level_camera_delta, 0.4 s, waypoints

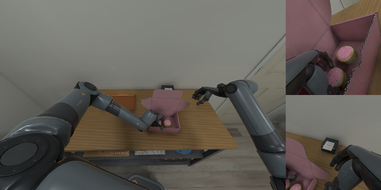R 345 452 407, -47 88 -10, 4 13 99, 40, tips 17 19 124, 26 75 125, 6 75 124, -15 75 121. L 114 679 377, -1 100 0, -62 -1 -79, 29, tips 17 -16 108, 27 -78 109, 6 -45 64, -14 -43 56. Base. Head 18 45. Camera 696, 0 71 71, 100 0 0

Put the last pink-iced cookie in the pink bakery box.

R500500500500500500501t500500500i500500500m500500500r500500500 L500507500500500500485t501495499i500505499m500501501r500500500 B500500500
